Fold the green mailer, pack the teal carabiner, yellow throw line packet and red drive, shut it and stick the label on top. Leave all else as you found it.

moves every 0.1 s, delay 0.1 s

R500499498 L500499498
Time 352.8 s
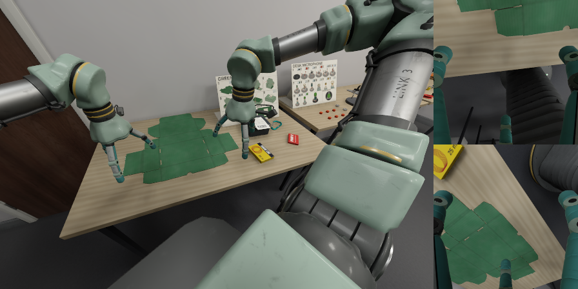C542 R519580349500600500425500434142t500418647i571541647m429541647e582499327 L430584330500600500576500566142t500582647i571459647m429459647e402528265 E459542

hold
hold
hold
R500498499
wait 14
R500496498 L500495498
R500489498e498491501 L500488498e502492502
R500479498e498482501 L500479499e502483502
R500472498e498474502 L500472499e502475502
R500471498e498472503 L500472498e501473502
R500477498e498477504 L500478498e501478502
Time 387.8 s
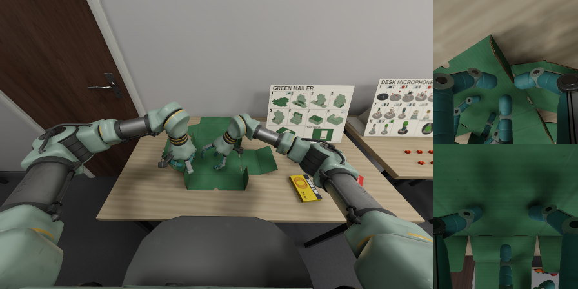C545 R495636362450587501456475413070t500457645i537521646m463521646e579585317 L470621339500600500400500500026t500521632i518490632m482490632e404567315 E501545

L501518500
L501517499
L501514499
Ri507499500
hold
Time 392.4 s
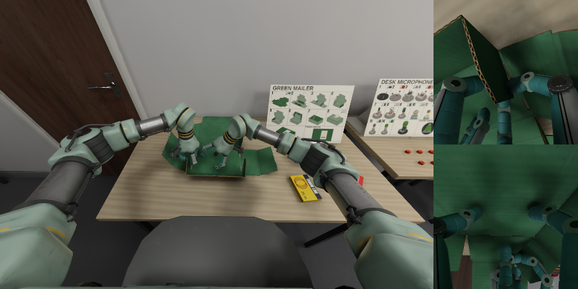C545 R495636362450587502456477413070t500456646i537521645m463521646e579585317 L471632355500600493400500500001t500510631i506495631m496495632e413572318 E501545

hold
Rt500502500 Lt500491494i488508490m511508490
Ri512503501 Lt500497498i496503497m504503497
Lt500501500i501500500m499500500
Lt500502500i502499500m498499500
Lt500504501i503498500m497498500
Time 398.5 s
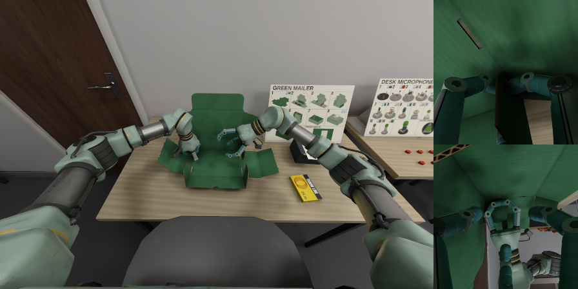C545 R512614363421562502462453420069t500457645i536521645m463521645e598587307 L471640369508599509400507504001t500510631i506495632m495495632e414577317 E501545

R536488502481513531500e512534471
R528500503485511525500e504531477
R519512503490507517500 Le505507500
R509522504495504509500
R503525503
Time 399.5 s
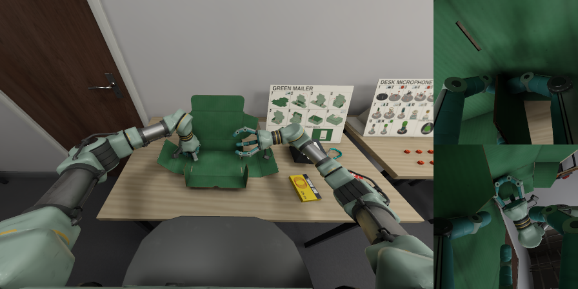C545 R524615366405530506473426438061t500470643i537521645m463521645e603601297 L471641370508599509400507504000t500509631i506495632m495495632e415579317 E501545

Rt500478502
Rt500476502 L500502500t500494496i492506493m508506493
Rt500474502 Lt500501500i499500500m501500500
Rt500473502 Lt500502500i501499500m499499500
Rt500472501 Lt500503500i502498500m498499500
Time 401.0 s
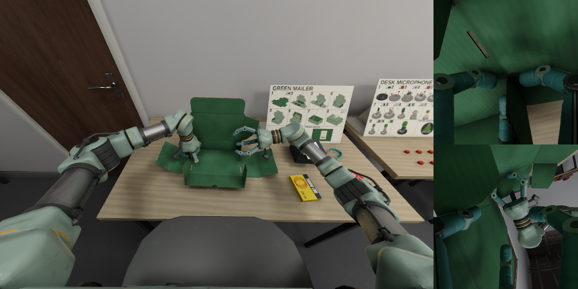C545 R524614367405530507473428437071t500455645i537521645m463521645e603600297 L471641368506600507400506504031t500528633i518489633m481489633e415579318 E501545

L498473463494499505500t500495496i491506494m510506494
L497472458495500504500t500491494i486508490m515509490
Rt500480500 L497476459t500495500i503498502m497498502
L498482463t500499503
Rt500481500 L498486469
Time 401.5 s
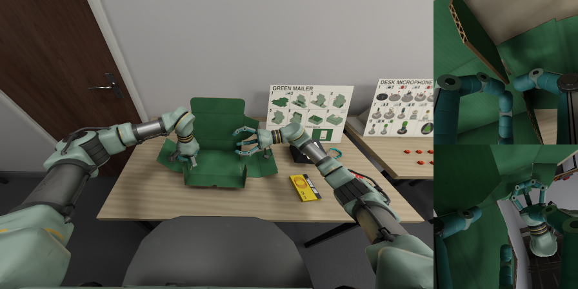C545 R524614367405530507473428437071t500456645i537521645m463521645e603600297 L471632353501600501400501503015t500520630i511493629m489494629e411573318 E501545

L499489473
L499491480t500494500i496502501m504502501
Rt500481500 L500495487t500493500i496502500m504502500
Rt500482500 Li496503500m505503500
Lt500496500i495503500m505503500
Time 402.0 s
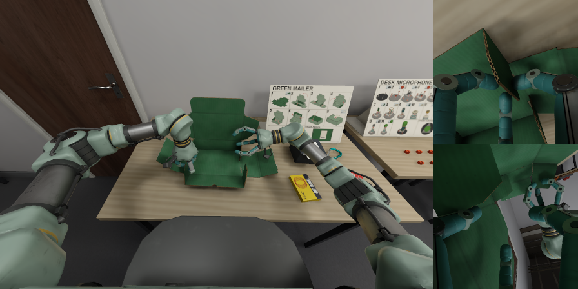C545 R524614367405530507473428437070t500456645i537521645m463521645e603600297 L470628344500600501400500503017t500516633i514491633m485491633e406572316 E501545

Lt500496500
Lt500496500i495503500m505503500
Lt500495500i495503500m505503500
Lt500501500i495503500m505503500
Lt500501499i499500499m505503499
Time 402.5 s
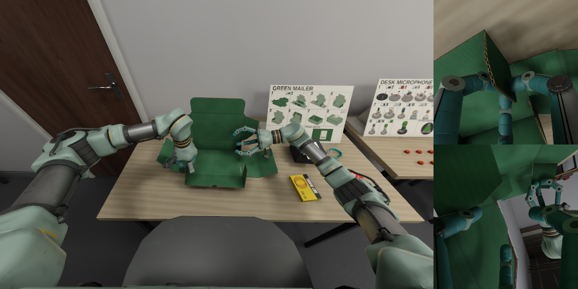C545 R524614367405530507473428437070t500456645i537521645m463521645e603600297 L470628344500600501400500503005t500511633i509495633m491494634e406572316 E501545

Rt500482501 Lt500496497i496502496m504503496
Lt500490494i490506491m510506490
Lt500486491i485509486m515509485
Rt500482500 Lt500486491i484510486m515510485
L501498500
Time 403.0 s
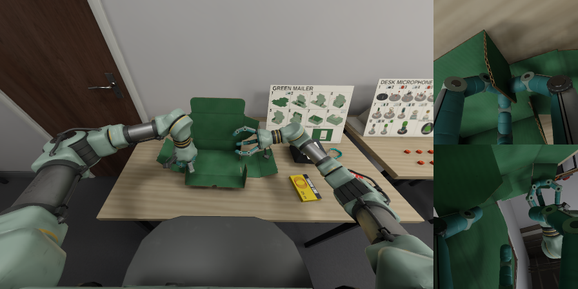C545 R524615367405530507473428437070t500457646i537521645m463521645e603600297 L470629344500600500400500503001t500510632i506495632m495495632e406572316 E501545

L502498500t500487490
hold
Rt500482499 L502499501
hold
L501500502499500500500
L501500505497500500500
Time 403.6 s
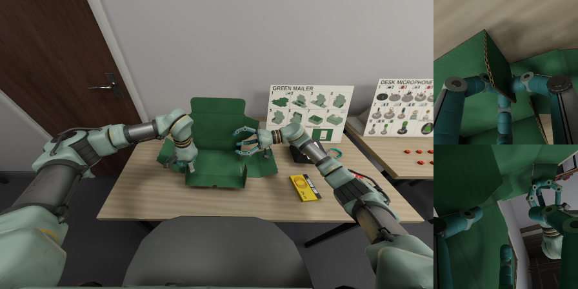C545 R524615367405530507473428437070t500457646i537521645m463521645e603600297 L471628344500600500400500503001t500510632i506495632m495495632e406572316 E501545

L501501508495500500500
L501503513494500500500
L501506516495499500500
L501510520
L501514521t500487491
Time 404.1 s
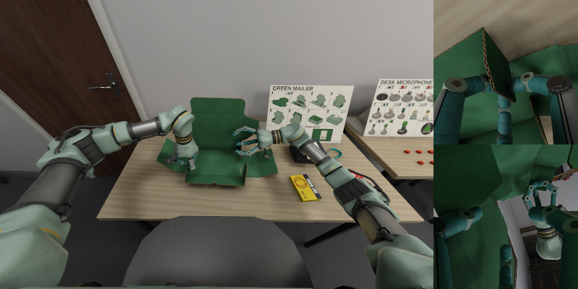C545 R524615367405530507473428437070t500457646i537521645m463521645e603600297 L471629347500600495400500503001t500510632i506495632m495495632e409571317 E501545

L501519522
L500523520
L500527518
R500515494500498502500 L500529515
R502517487508496503500 L500529511499500501500
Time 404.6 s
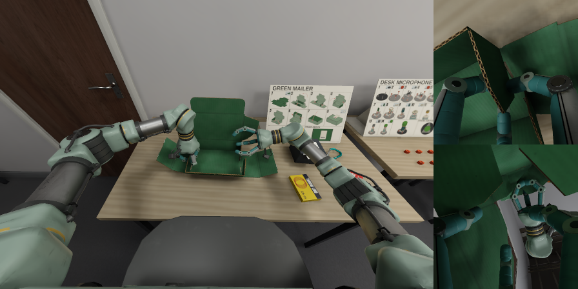C545 R524615367405530506473428437070t500457645i537521645m463521645e603600297 L471634356500600494400501503001t500509631i506494632m495494632e414573319 E501545

R503520482517493505500 L500524506
R504523481522493507500t500483500
R503523484519494507500
R501522489511496505500t500487500 L500509499
R500520494t500490500
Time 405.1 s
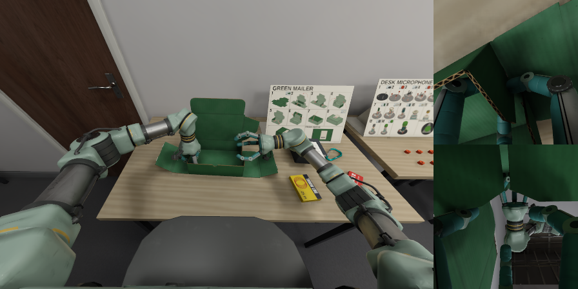C545 R525616363403523507482446418073t500452646i537521645m463521645e604605292 L471639359500600493400500503001t500510631i506495632m495494632e417575319 E501545

Rt500491500
Rt500493500i502499500
Rt500494500i503498500
Rt500495500i504498500
Rt500496500i505497500
Rt500496500 L500509498500500500500t500490494i488508490m511509490
Rt500497501i506496500 Lt500497498i496503497m504503497
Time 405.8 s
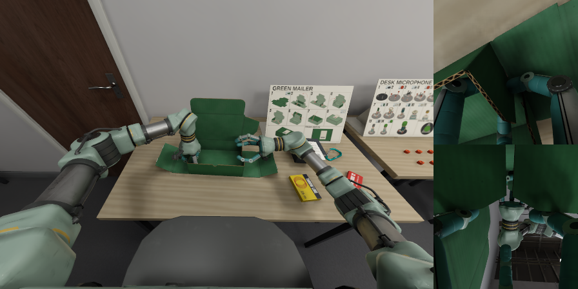C545 R526617363402521506484452414072t500452645i535524645m463521645e604606292 L471640359500600493400500503001t500510631i506495632m495494632e417575320 E501545

Rt500498501 Lt500501500i501500500m499500500
Rt500498501i506495500 Lt500502500i502499500m498499500
Rt500498500 Lt500504500i503498500m497498500
Ri507494500 Lt500504500i503498500m497498500
Rt500497500i507493500 Lt500511501i509495500m490495500
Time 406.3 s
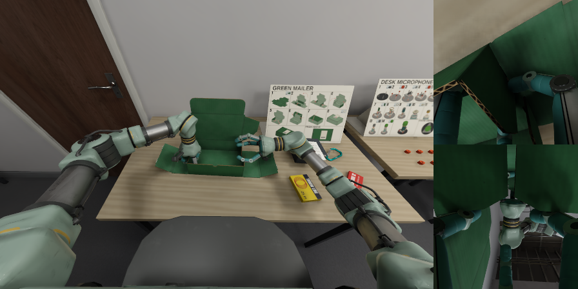C545 R526617362402521506484451414071t500456646i535524645m463521645e604606291 L471642358500600493400500503007t500513631i508494632m492493632e417577318 E501545

Rt500497500i508493500 Lt500507502i509496501m490496501
Ri508493500 Li510496501m492498500
Rt500497501i508492500 Li509497501
Ri509492500 Li508498501
R498516495i509491500
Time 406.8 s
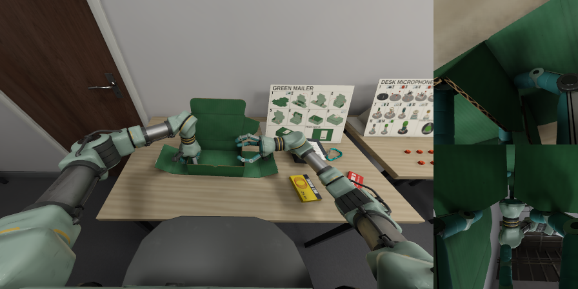C545 R526617362402521506484450415070t500457645i535524645m463521645e604606291 L471642358500600493400500503025t500521633i517489632m482490632e416577318 E501545

L500498499i505499501
Ri509491500 L500496503504502500500i504500501
Rt500496500i510491500 L500493507507504499500t500505500i507498501m496498501
Ri510490500 L500483507507504499500t500512501i515493502m489494502
L500472505t500514506i524487511m482490512
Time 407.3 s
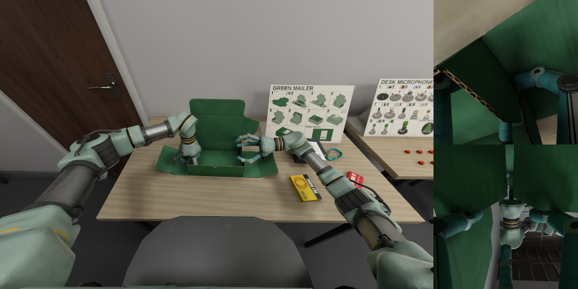C545 R526617362402521506484449415069t500458646i536523646m463521645e604606291 L471641359500600497400500505032t500523633i523487633m480489633e416577318 E501545

R496516496497501500500i510490499 L501459502t500521513i529484513m481489513
R494516496i510490499 L501450499i526486510m486492510
R492516496497502500500t500495500i510490499 L499444499i518490504
R490516496 L495445500500500497500i505497502
R489516496498503501500i511490499 L490453503499500490500i499501501
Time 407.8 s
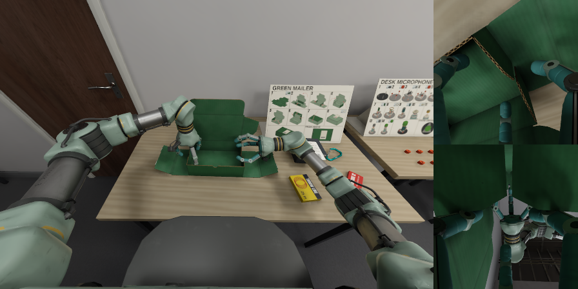C545 R525617362402521507483449416069t500458645i536522645m463521645e604606291 L471624360500600500400500506089t500546647i556469647m459476646e413568320 E501545

R489516497t500495501 L484462505499500483500t500502500i488506500
R491516497498502501500t500495501 L479470507498501477500i487507499
Ri511491500 L476473508498500474500
L471477508498500473500i495503499
L466480507499500473500
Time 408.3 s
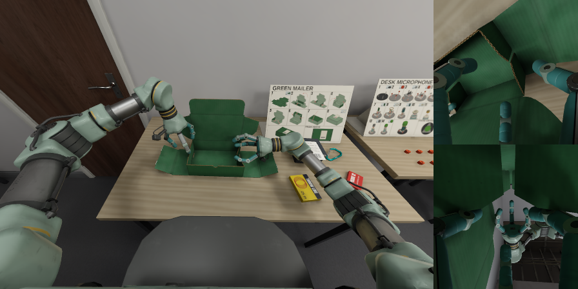C545 R523617362403521509481448416070t500457645i537521645m463521645e603607291 L465610363525597498403525506081t500548647i543475647m459476646e403564315 E501545

L458484506499500474500
R497516496498500500500 L452488505499500474500
Ri512492499 L448493504498500474500
L447498504498500474500
L449505503498500476500
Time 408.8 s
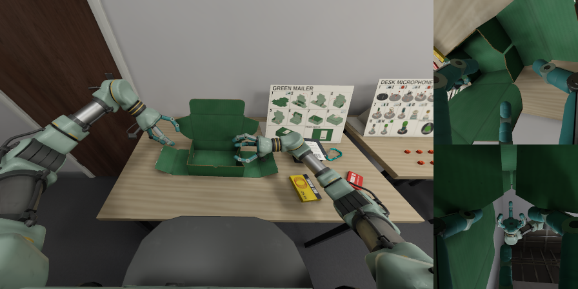C545 R523617362403521509481449416069t500457645i536521646m463521645e604607290 L449604365558582496419558505080t500548647i542476647m459476646e389569305 E501545

L452511503499500479500
Ri512493499 L458515503499500483500
Ri513493499 L464515502500500486500
L476511501500499491500
hold
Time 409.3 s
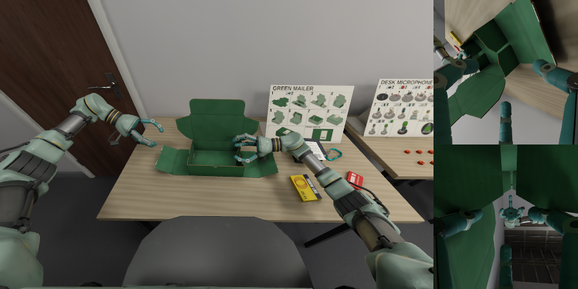C545 R523617362403521510481449416069t500457645i536521645m463521645e604607290 L432608366577564495437577504080t500548647i542476647m459476646e384574299 E501545

L496502500
L500500500
Rt500495501i513493500
hold
Ri513494500
hold
L502500500500501500500
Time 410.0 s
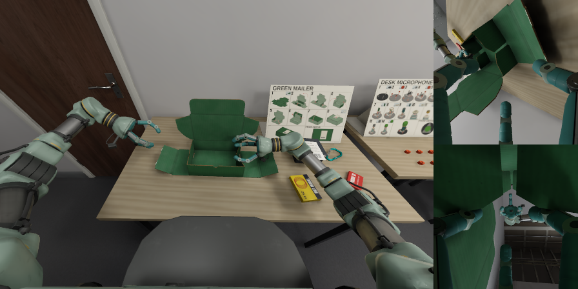C545 R523617362403521510481449416070t500457646i537521646m463521645e604607290 L430609366579562496439579504080t500548647i542476647m459476646e384574298 E501545

hold
Rt500495500
Ri513494499
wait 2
L503515494500499505500t500495499i496502499m504502498
L505532488500498509500
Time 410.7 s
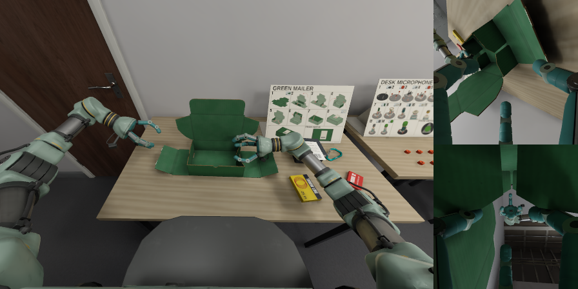C545 R523617362403521510481448416070t500457645i537521646m463521645e604607290 L430609366579562495439579504080t500548647i542476647m459476646e384574299 E501545

L507548486500498513500t500495498i496502498m504502498
L508552489501498513500t500497500i496502500m505503499
L508548494501499511500t500494500i492505500m509505498
L510540497501499509500t500501501i500500501m499499502
L518526498500500505500
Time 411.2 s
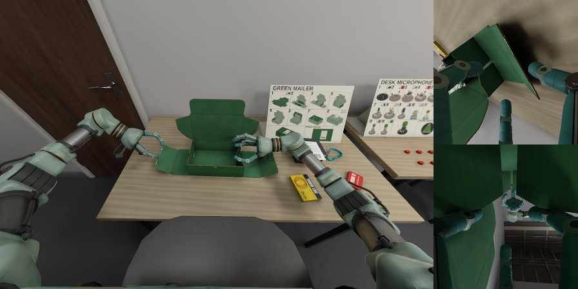C545 R523617362403521510481449416070t500457645i537521646m463521645e604607291 L432626362569572497428569503065t500541646i535480646m466480644e382580294 E501545

L527513498500500502500t500505501i505497501m493496503
Ri514495499 L537504498500500499500
L542499498t500503500i503498500m497498500
L542498498m498499500
L538498498t500503500i503498500m497499500e513511507
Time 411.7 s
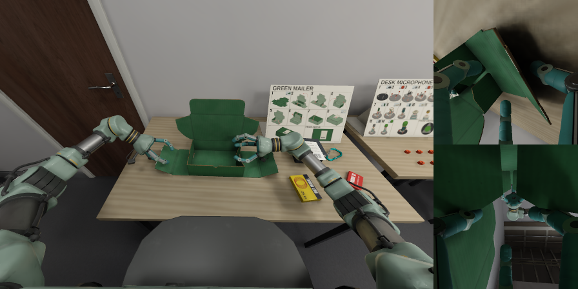C545 R523617362403521510481449416070t500457645i537521646m463521645e604607291 L442633362567574497426567503074t500545647i539478647m461477647e385585295 E501545

Rt500494501 L529495499
L519491499t500503500i503498500m497499500
L513483499500500499500t500503500m498499500
L511474499500500498500t500503500i503498500m497498500
L514465500500500496500t500502500
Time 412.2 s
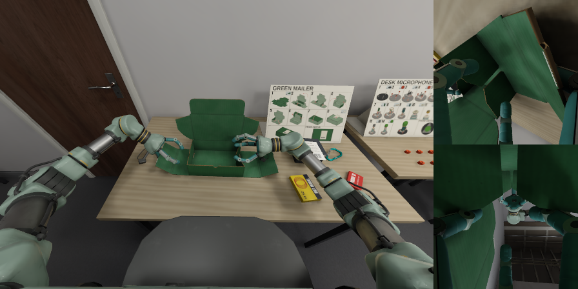C545 R523617362403521510481449416070t500457646i537521645m463521645e604607290 L453630361567574497426567503082t500550646i542476646m458476647e388587297 E501545

Rt500495500 L518459500499500495500t500502500i503498500m497498500
L526457499499500494500i502499500
Rt500496500 L534458498499500494500
L542464498500500494500
L547471498
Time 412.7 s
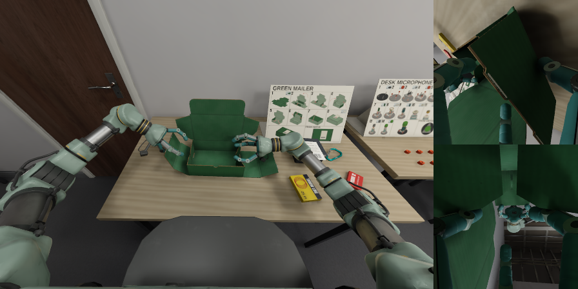C545 R523617362403521509481449416070t500457645i537521645m463521645e604607291 L461615361571570497430572503090t500554647i545474646m455474647e389584300 E501545

L548480498t500498500
L541487498500500498500t500497500
L512488499500500496500t500496500
Ri514495500 L478484501500500493500
L445482502499500490500t500495500
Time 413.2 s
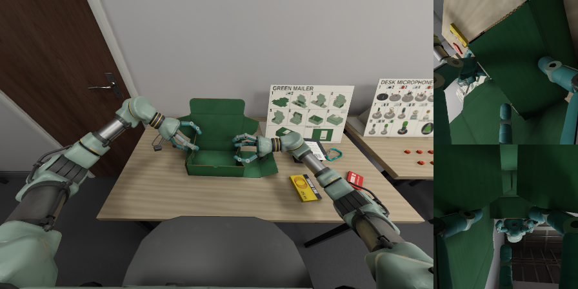C545 R523617362403521509481448416070t500457645i537521645m463521645e603607290 L476607360574567497433574503091t500556646i545474646m455474647e395584305 E501545

L426484503499500488500t500495500i496502500m504502500
L419492503499500487500t500497500
L422499503500500488500t500493499i490506499m510506499
L444503502500500491500t500492499i489506499m510506499
Rt500494501 L469502501t500500501i501500500m499500500
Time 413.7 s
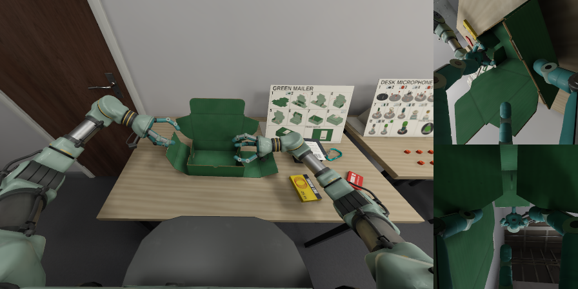C545 R523617362403521510481448416070t500457645i537521646m463521645e604607290 L451602361583555497445583502079t500548646i541476646m459476646e384581296 E501545

Lt500503501
Ri514495499
hold
hold
L488517506500501498500
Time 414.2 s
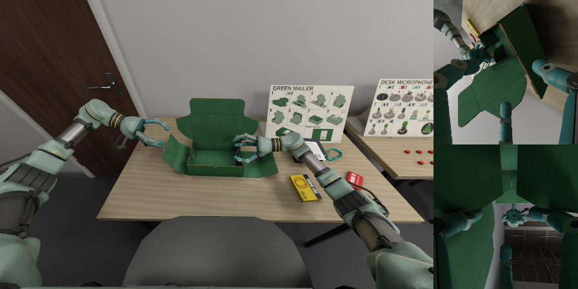C545 R523617362403521509481448416070t500457646i537521646m463521645e604607291 L443603361586551497449586502079t500548647i541477646m459476646e382580294 E501545

L477535511500502497500
L475551511
L486555507500501498500
L507551502
L527543499
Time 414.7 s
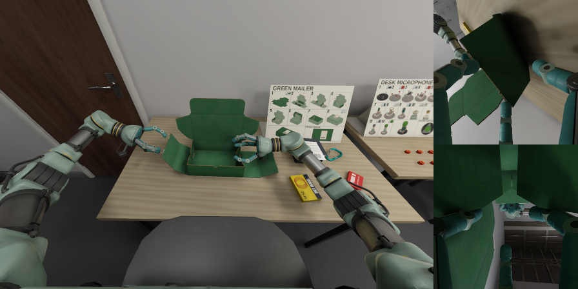C545 R523617362403521509481448416070t500457646i537521646m463521645e604607290 L437617365587548495452588503079t500548647i541476646m458476646e386583297 E501545

L542529497
L547516497
L546506497500500499500e514520500
L543500497m500499500
Rt500495500 L540495497500500500500
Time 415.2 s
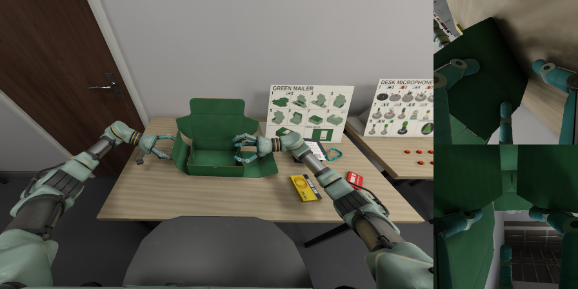C545 R523617362403521509481448416070t500457646i537521646m463521645e604607290 L452627364588548495452588503079t500548647i541476646m458477646e391591297 E501545

L538488497500500503500
L537484498500500506500
L537482498500500509500
L536484498501500512500m500498501
Ri513495499 L535489497501500516500t500499500i499500500m500497501
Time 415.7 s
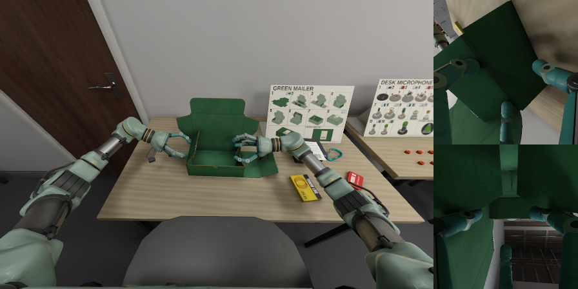C545 R523617362403521509481448416070t500457645i537522646m463521645e604607290 L465623363585553496447585503078t500548647i541477646m459480645e395594298 E501545

L532497499501501520500m500495502
L524504501500501523500t500497500i498501500m502499501
L515509503501501525500t500496499i495503500m508505499
L510512502501500526500t500491498i488508498m515510497
L507513502502500526500t500490499i486508498m516511496
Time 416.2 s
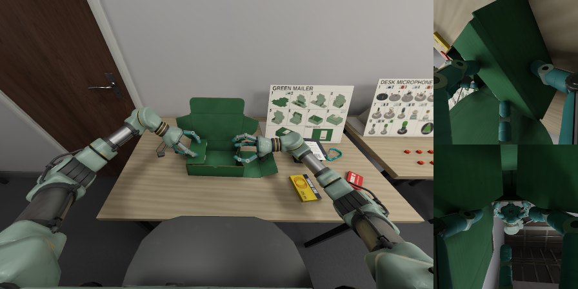C545 R523617362403521509481449416069t500457645i537521645m463521645e603607291 L474623363567574496426567504073t500544646i539477646m463477646e398587305 E501545

Rt500494501 L506514502501500526500t500498500i495503499m506505498
L506516502501500526500t500497500i498502500m503503495
L506518502501500526500
L504519502502500525500
L503519502502500524500i499502499
